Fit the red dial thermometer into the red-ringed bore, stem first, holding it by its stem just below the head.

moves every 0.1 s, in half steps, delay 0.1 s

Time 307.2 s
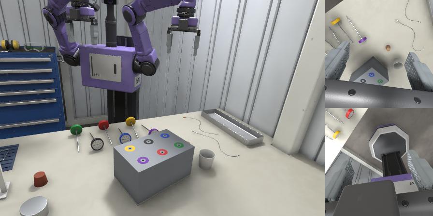C522 R418519465500600500403500523094e364493524 L519522455500600500597500477094e463485515

hold
L499502499
L497514494503494500500
L493534487508488500500e507500493
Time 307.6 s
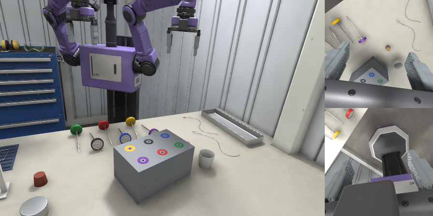C522 R418519465500600500403500523094e365493524 L519522455500600500597500477094e463485515

L488558478513478499500e515500489
L480582470517470498500e520500487
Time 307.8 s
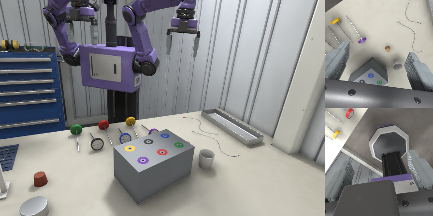C522 R418519465500600500403500523094e365493524 L518524454500600502598500480094e463485514

L470606465520464495500e523502481
L457624463522460491500e526504475
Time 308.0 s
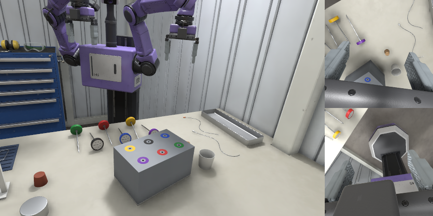C522 R418519465500600500403500523094e365493524 L516533451500600508600501491094e466485512

L443638463523458487500e531504474
L428646466519458482500e534506472
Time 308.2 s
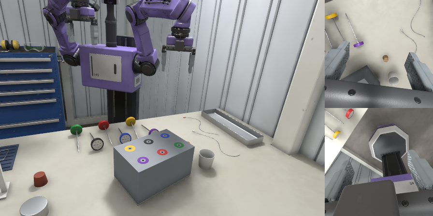C522 R418519465500600500403500523094e365493524 L514541448501599514600499500094e467485511

L411646468513460479500e536506472
L395642472505466479500e536508474
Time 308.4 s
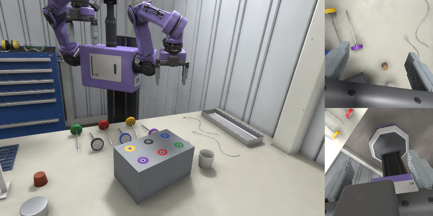C522 R418519465500600500403500523094e365493524 L508553445504598521599494512094e470486508

L378630477495470480500e538508476
L363614479488474484500e538508479
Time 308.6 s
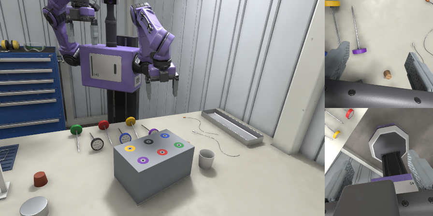C522 R418520465500600500403500523094e365493524 L498569442509596525596485525094e474487504

L352594485481478491500e537508482
L345574489475482499500e537508484
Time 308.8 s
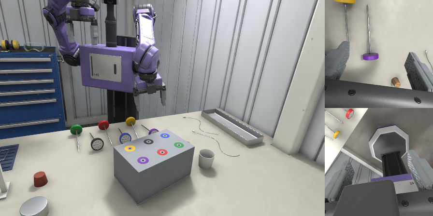C522 R418520465500600500403500523094e365493524 L486579440513597522592480533094e477488502

L346554493471484507500e534506487
L353534497471486513500e532504490
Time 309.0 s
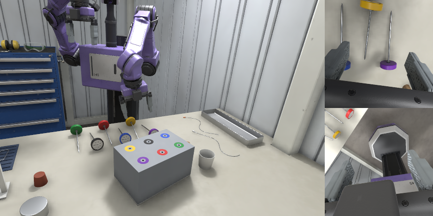C522 R418520465500600500403500523094e365493524 L476584439513598518591481538094e479488502

L368518502474488516500e529504493
L391508506480490516500e524504494
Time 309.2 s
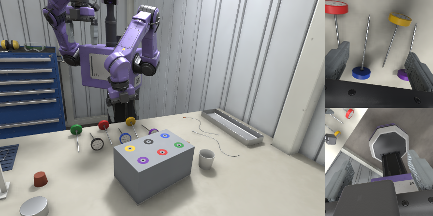C522 R418519465500600500403500523094e365493524 L463588439510599510589487543094e481489501

L418500505485492514500e520504495
L449498504490496510500e513502496
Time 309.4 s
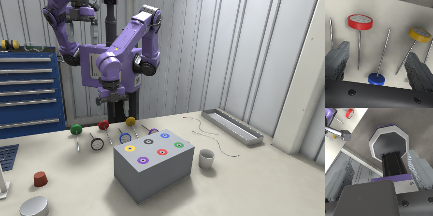C522 R418519465500600500403500523094e365493524 L451589439504600502588495547094e484489500

L474498502
hold
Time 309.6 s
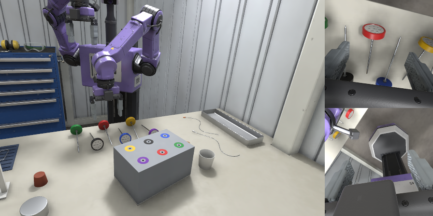C522 R418519465500600500403500523094e365493524 L447589439502600500588498548094e484490500

hold
L500500500
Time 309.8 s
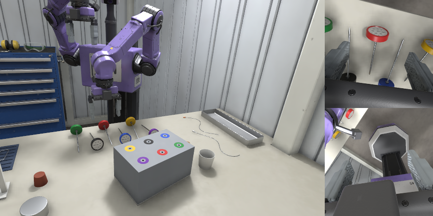C522 R418519465500600500403500523094e365493524 L446589440501600499588500548094e484489500

hold
L500502500500500500460
L497508497494500497460
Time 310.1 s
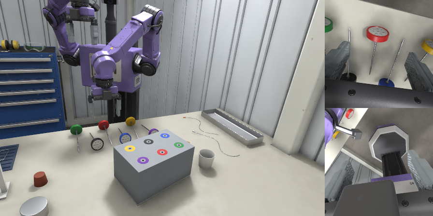C522 R418519465500600500403500523094e365493524 L446589439501600499588500548094e485489500

L496516493486500494460
L496526490479500489471
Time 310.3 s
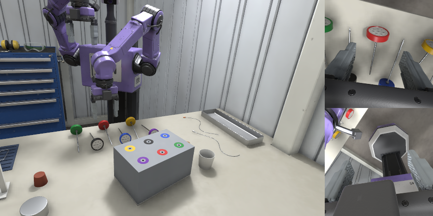C522 R418519465500600500403500523094e365493524 L446589439501600498588500548059e484489500

L499532487475500488500
L500542489482500489500
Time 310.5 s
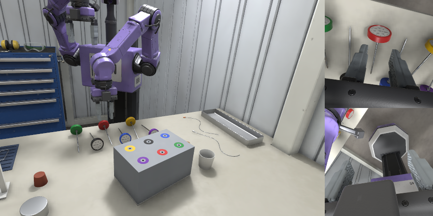C522 R418520465500600500403500523094e365493524 L445591438504600492588500548029e481489501

L503550489
L505552490496500498500
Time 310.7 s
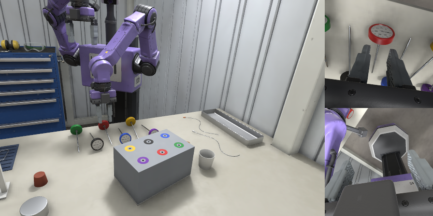C522 R418519465500600500403500523094e365493524 L445595437508599486588500548030e476489502

L505546490
L503534494
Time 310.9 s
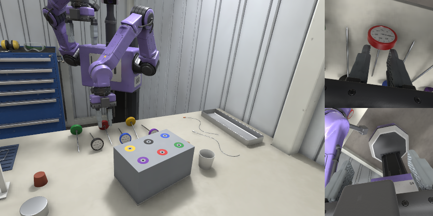C522 R418519465500600500403500523094e365493524 L446599436509598485588500548030e474490500

L502522496
L500512500
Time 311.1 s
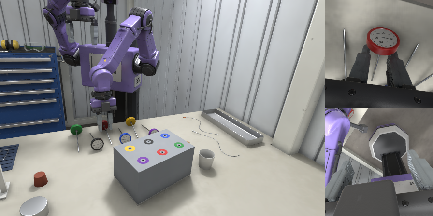C522 R418520465500600500403500523094e365493524 L446603436508598484588500548030e472492498

L500506500
L500502500
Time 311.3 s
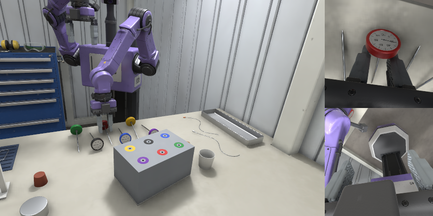C522 R418519465500600500403500523094e365493524 L446604436508598484588500548030e472492497

hold
hold
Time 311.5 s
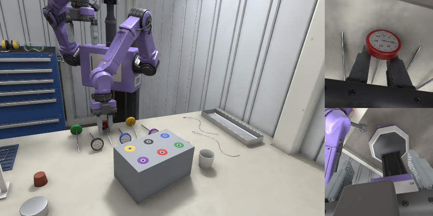C522 R418519465500600500403500523094e365493524 L446605436508598484588500548030e472492497

L500500500500500500470
hold
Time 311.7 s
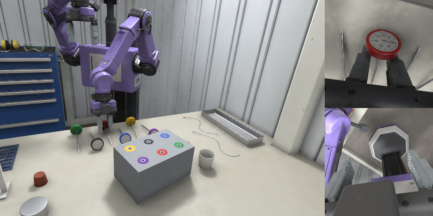C522 R418519465500600500403500523094e365493524 L446604436508598484588500548028e472492497

hold
hold
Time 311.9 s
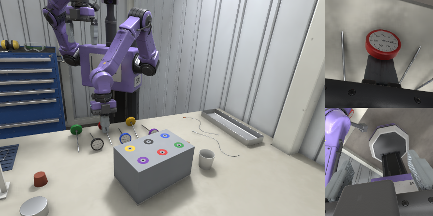C522 R418519465500600500403500523094e365493524 L446605436508598484588500548003e472492497

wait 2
L500484500
L500466500
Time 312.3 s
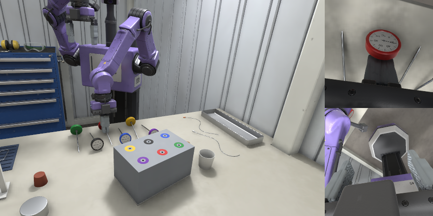C522 R418519465500600500403500523094e365493524 L446604436508598484588500548003e472492497

L501438499503496500500e526480522
L506418497504492502500e534478525
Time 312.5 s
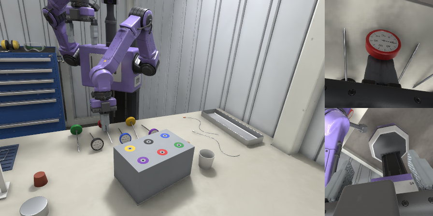C522 R418520465500600500403500523094e365493524 L446601435508598484588500548003e472491498

L510402490510478505500e542480524
L518396484514466509500
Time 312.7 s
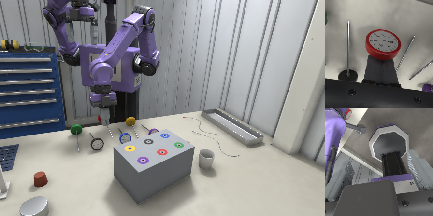C522 R418519465500600500403500523094e364493524 L447594435508599486586500551003e475489500

L525400477521454513500
L531410469523450519500
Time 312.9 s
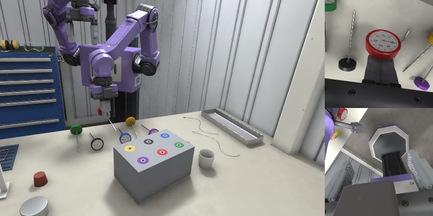C522 R418519465500600500403500523094e364493524 L448585434507599490580500560003e479488502

L535424462525448524500
L540432455523446528500
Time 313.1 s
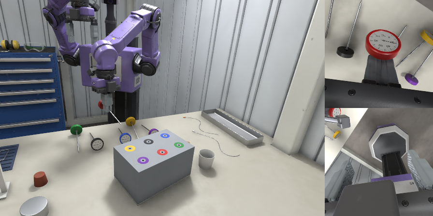C522 R418519465500600500403500523094e364493524 L451577431502600498570500572003e482488502

L547438448523446531500
L550442442520448533500
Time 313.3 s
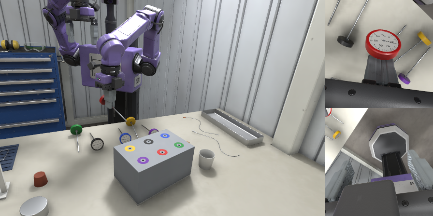C522 R418519465500600500403500523094e364493524 L454571427493600505557500582003e486489500

L553448437517450533500
L553452434514450533500
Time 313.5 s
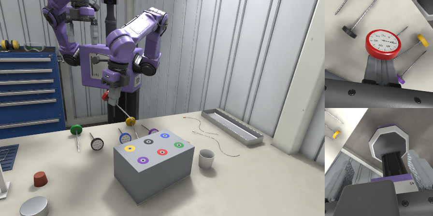C522 R418519465500600500403500523094e364493524 L459566422482598509544500590003e490492497

L555456433512448533500
L553460431509448536500
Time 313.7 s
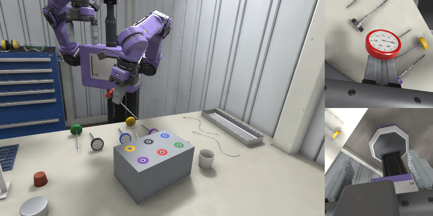C522 R418519465500600500403500523094e364493524 L464561415468594509526500597003e496497492

L555464430504448537500
L555468427501448537500
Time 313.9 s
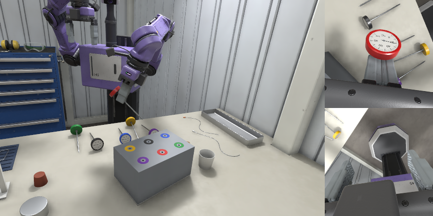C522 R418519465500600500403500523094e364493524 L468559410460591506514499599003e498499491

L557470426499446537500
L558472424496446537500
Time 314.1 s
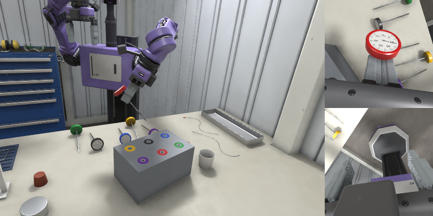C522 R418519465500600500403500523094e364493524 L473556404450586500499500600003e502502489

L558476424493448537500
L558478421490448536500
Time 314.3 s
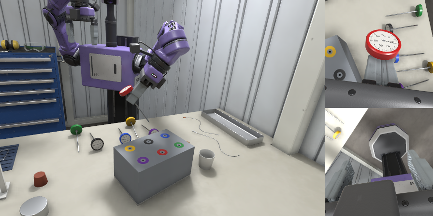C522 R418519465500600500403500523094e364493524 L478554398441580490483500598003e506505487

L560480420487448536500
L562482420485446533500
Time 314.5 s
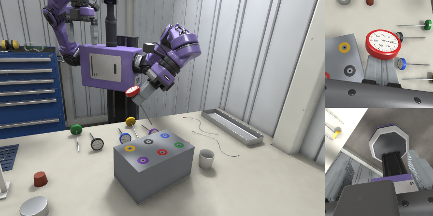C522 R418519465500600500403500523094e364493524 L483552391435573479468499595003e509508487

L562486423482446533500
L558486427478446532500
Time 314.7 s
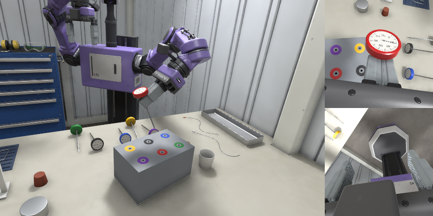C522 R418520465500600500403500523094e364493524 L488550384433565465454499589003e512511486

L553488431476444530500
L549490438475444526500
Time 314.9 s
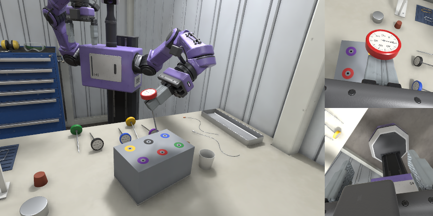C522 R418519465500600500403500523094e364493524 L493549378433556451440499580003e516512487

L543494449477446522500
L537498460480452516500
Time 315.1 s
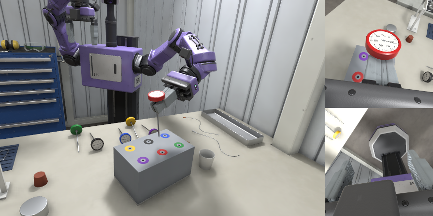C522 R418519465500600500403500523094e364493524 L498548372439547436428499569003e518512489

L529504470483460511500
L522508477487468507500
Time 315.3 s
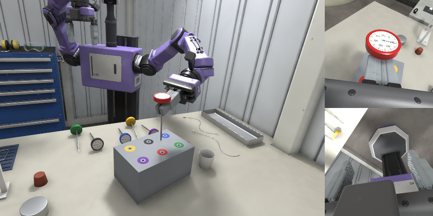C522 R418519465500600500403500523094e365493524 L502548368448538424417499556003e522511493

L513516485490478504500
L506518492494488503500
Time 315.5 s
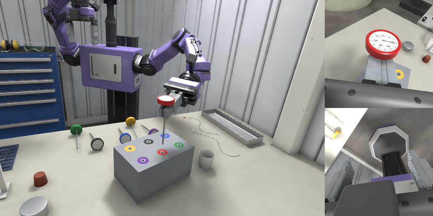C522 R418519465500600500403500523094e365493524 L503549367453536420414500551003e523511493

L503514497
hold
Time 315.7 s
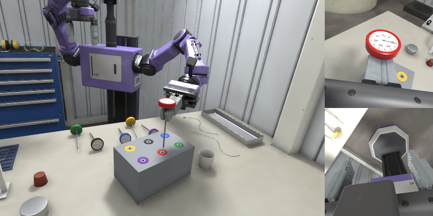C522 R418520465500600500403500523094e365493524 L504551366455534417412500548003e524513493

hold
hold
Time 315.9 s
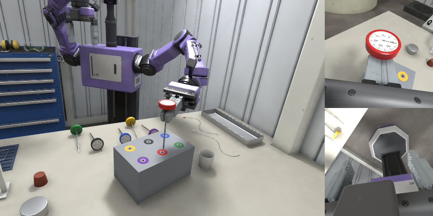C522 R418519465500600500403500523094e365493524 L504552366455534417412500548003e525513493

L499500501
L497504500
L496508498
L496512498
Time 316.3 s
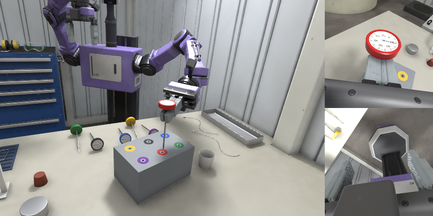C522 R418519465500600500403500523094e365493524 L503552366455534417412500548003e525513493

L497512500
L499512501
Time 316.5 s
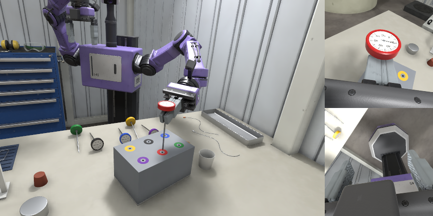C522 R418519465500600500403500523094e365493524 L503553366455534417412500548003e525513493

L500512500
L500512500
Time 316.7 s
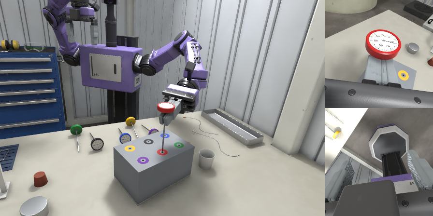C522 R418520465500600500403500523094e365493524 L503554366455534417412500548003e525514493

L500510500
L500506500
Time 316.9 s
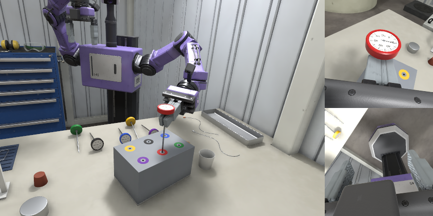C522 R418519465500600500403500523094e365493524 L503555366455534417412500548003e525515493

hold
hold
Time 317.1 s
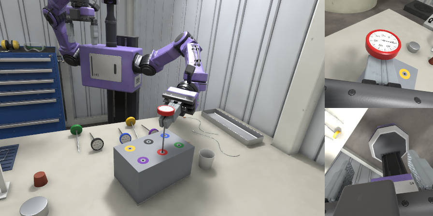C522 R418520465500600500403500523094e365493524 L503556366455534417412500548003e526515493

hold
L499512501
L499526501
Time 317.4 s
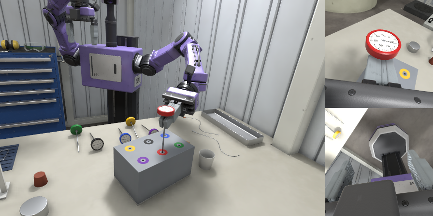C522 R418519465500600500403500523094e365493524 L503556366455534417412500548003e526515493

L500544500
L500554500
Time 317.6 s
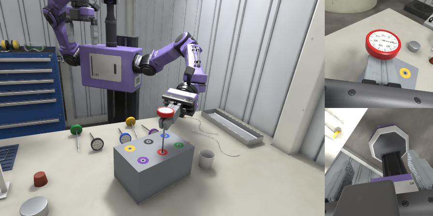C522 R418519465500600500403500523094e365493524 L503557366455534417412500548003e526516493

L500560500
L501560501
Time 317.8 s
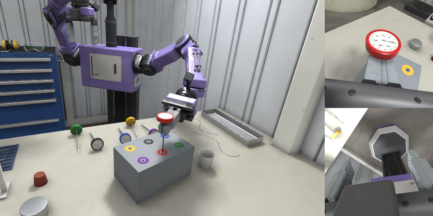C522 R418519465500600500403500523094e365493524 L503562366455534417412500548003e527518492

L500552500
L501544501
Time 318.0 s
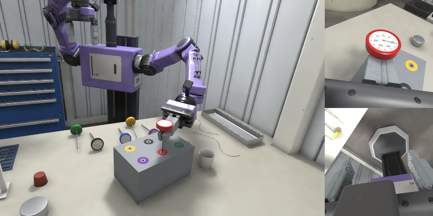C522 R418519465500600500403500523094e365493524 L503567366455534417412500548003e529522491

L500532500
L500522500
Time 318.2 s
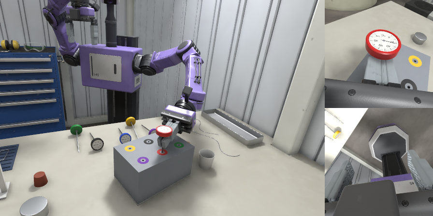C522 R418519465500600500403500523094e365493524 L503572366455534417412500548003e530525490

L500512500
hold
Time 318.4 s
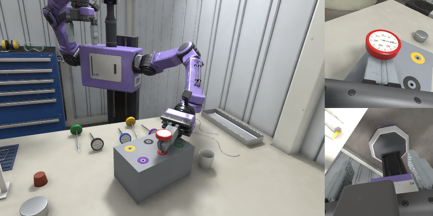C522 R418519465500600500403500523094e365493524 L503574366455534417412500548003e530526490

hold
hold
